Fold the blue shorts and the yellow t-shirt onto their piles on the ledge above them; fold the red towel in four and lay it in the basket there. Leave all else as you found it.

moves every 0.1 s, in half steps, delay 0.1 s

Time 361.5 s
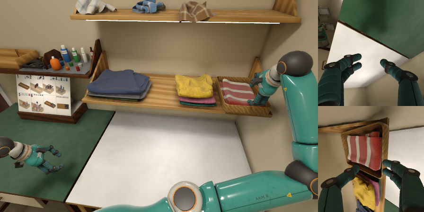C538 R593591384509576564490565425054t500464645i512534647m488535647e596606302 L384663355531588537460476588043t500530646i512470646m488471646e329617269

hold
hold
hold
hold
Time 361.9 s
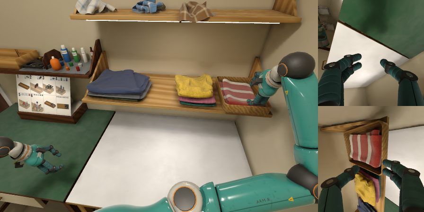C538 R592589382509574566490567427054t500464645i512534647m488535647e596606301 L384663355531588537460476588043t500530646i512470646m488471646e329617269

hold
R504514498
R508528499
R510536500
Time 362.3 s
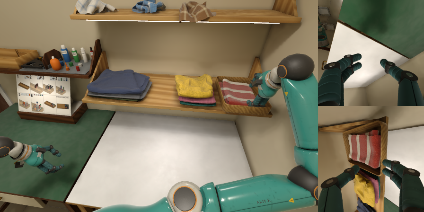C538 R592592382509574566490567426054t500464645i512534647m488535647e597607300 L383663355531587537460476588043t500530646i512470646m488471646e329617269

R510540503
R511540506
R511538509
R510536510
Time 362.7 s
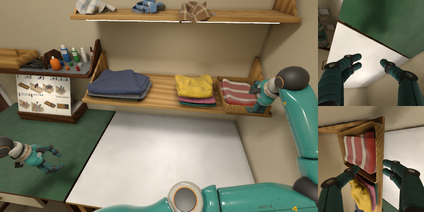C538 R594600383509574566490567426054t500464645i512534647m488535647e597610294 L384663355531587537460476588043t500530646i512470646m488471646e329617269

R510532513
R508526519
R506518521e504510508
R505510517
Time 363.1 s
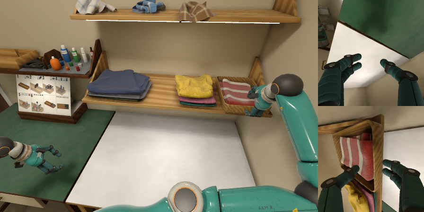C538 R596607387509574566490567426054t500464645i512534647m488535647e598611292 L384663355531587537460476588043t500530646i512470646m488471646e329617269

R503502513
R501500511
R500500510
R501500508
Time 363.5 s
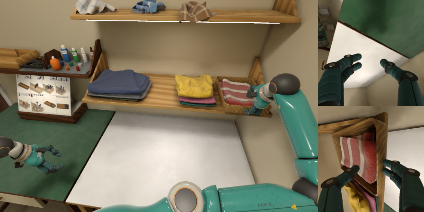C538 R597607390509574566490567426054t500464645i512534647m488535647e598612294 L384663355531587537460476588043t500530646i512470646m488471646e329617269

R502500510
R502500510
R501500508
R501500508i500499500
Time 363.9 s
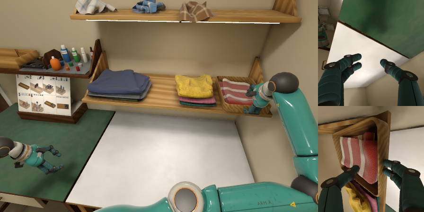C538 R597607392509574566490567426054t500464645i512535647m488535647e598611296 L384663355531587537460476588043t500530646i512470646m488471646e329617269

R501500508
R502500507
R502500504
Ri500499499
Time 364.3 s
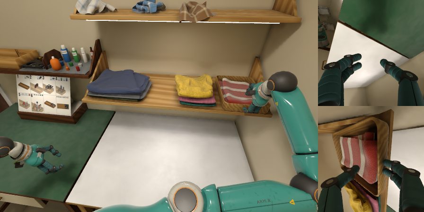C538 R597607393509574566490567426054t500464645i512535647m488535647e598611297 L384663355531587537460476588043t500530646i512470646m488471646e329617269

hold
hold
R497500495t500497500i500504500m500503500 Lt500504499i500497500m500497500
R493498486501500498500t500488500i500513501m500512500 Lt500512499i500489500m500488500
R491498482t500480500i500520501m500520500 Lt500520500i500481500m500480500
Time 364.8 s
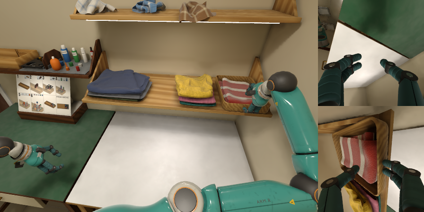C538 R597607393509574566490567426054t500464645i512535646m488535647e598611297 L384663355531588537460476588044t500531646i512470646m488470646e329617269

R491498482502500501500t500476500i500525500m500525500 Lt500524500i500475500m500475500
R490498484502500501500t500473500i500524500m500522500 Lt500527500i500473500m500476500
R490498481t500481500i500520499m500517500 Lt500526500i500477501m500477501
R486498479503500500500t500490500m500512499 Lm500485500
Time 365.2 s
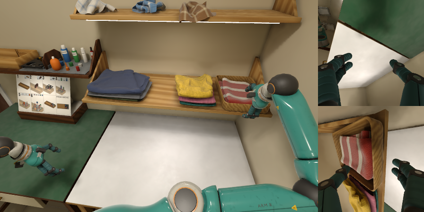C538 R595607389509573567490568427108t500437646i512561647m488561647e598612293 L384663355531587537460476588096t500557646i512444647m488444647e329617269

R485498477t500494499i500506499m500508499 Li500490499m500489499
R486498479t500497499i500502500e502514491 Li500495499
R485500480501500498500t500499500e504518498
R482500480503498500500e504518495
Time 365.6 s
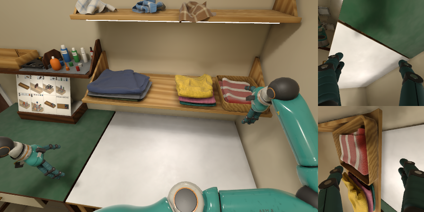C538 R592606384509572568490569428126t500425645i512574646m488574646e598613290 L383663355531587537460476588126t500575646i512427647m488427647e329617269

R481500479e504518493
R481500479502498501500e503516497
R480498481e503516500
R478500479500498500500e503518505
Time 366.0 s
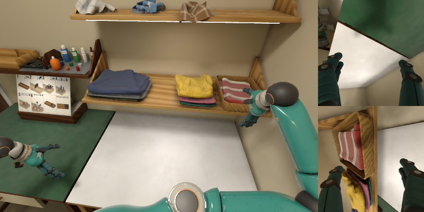C538 R588606380509571570491570430126t500425646i512574646m488574646e599617289 L384663355531587537460476588126t500575646i512426647m488426647e329617269

R477500481501496498500e503516503
R477500481e501510496
R475500480502498501500
R474502481502498501500
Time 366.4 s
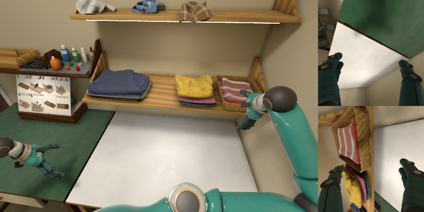C538 R583606375508570571493571430126t500425646i512574647m488574646e599620289 L384663355531587537460476588126t500575646i512426647m488426647e329617269

R474500481503498500500
R474502481
R474502484500496500500
R473500486500496500500
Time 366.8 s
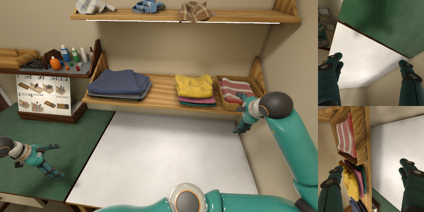C538 R577607371507569572493572431126t500425646i512574647m488574646e599621286 L384663355531588537460476588126t500575646i512426647m488426647e329617269

R473502486502498501500
R475502487503498500500e502506501
R475502487e502506504
R475504490500498500500
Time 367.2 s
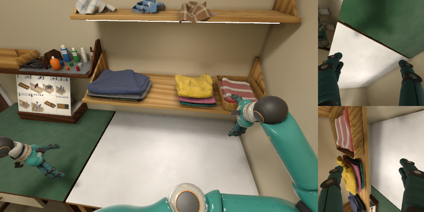C538 R571607368506568573495573432126t500425646i512574647m488574646e599622286 L383663355531587537460476588126t500575646i512426647m488426647e329617269

R475504490500498500500
R476500491502498501500
R478502492502498501500
R478502492
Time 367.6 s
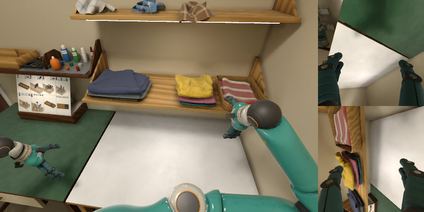C538 R566607366505568574496574433126t500425646i512574647m488574646e599622286 L384663355531588537460476588126t500575646i512426647m488426647e329617269

R479502494500498500500
R481502495
R484502497502498501500
R491502498
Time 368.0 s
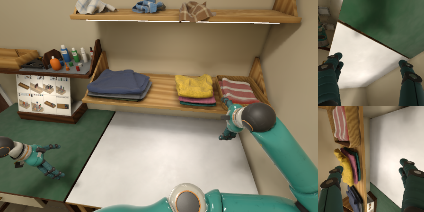C538 R561608364504567574496574433126t500425646i512574647m488574646e599621287 L384663355531588537460476588126t500575646i512426647m488426647e329617269

hold
hold
R500500500
hold
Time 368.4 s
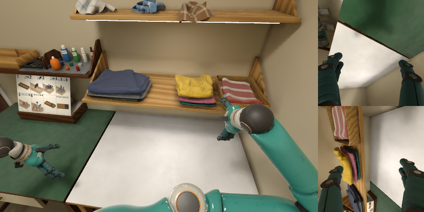C538 R560608364503567574497574433126t500425646i512574647m488574646e599621286 L384663355531587537460476588126t500575646i512426647m488426647e329617269

hold
hold
hold
hold
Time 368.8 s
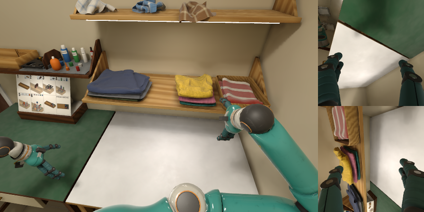C538 R560608364503567574496574433126t500425646i512574647m488574646e599621286 L384663355531587537460476588126t500575646i512426647m488426647e329617269

hold
hold
hold
hold
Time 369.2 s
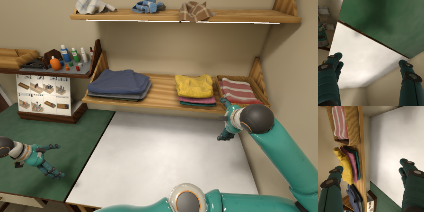C538 R560608364503567574496574433126t500425646i512574647m488574646e599621286 L384663355531588537460476588126t500575646i512426647m488426647e329617269

done
